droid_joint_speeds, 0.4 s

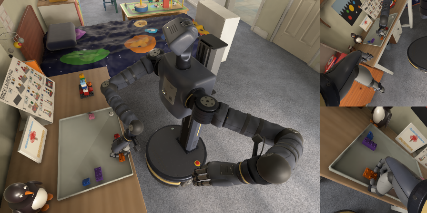R joints 73 3 -96 101 37 -98 111, 460 89 8, 1 5 -100, 98 -20 0, 12, tips 17 28 106, 17 66 107, 7 43 74, -10 41 66, -22 39 60. L joints 91 126 -60 116 132 -93 -44, 222 470 284, 0 0 -100, -71 70 0, 96, tips 15 12 123, 21 -106 124, 4 -106 125, -13 -107 122, -28 -104 102. Torso joints 542. Base. Camera 499 571 902, -33 -58 -74, -88 48 2

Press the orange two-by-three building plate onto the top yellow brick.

[0.00, 0.00, 0.00, 0.00, 0.00, 0.00, 0.00, 0.95, 0.002, 0.013, -0.001, 0.003, -0.010, 0.000, 0.000, 0.000, 0.000, 0.000, 0.000, 0.000, 0.000, 0.000, 0.000, 0.00, 0.00, 0.00, 0.00, 0.00, 0.00, 0.00, 0.00, 0.000, 0.000, 0.000, 0.000, 0.000, 0.000, 0.000, 0.000, 0.000, 0.000, 0.000, 0.000, 0.000, 0.000, 0.000, 0.000, 0.000, 0.000, 0.000]
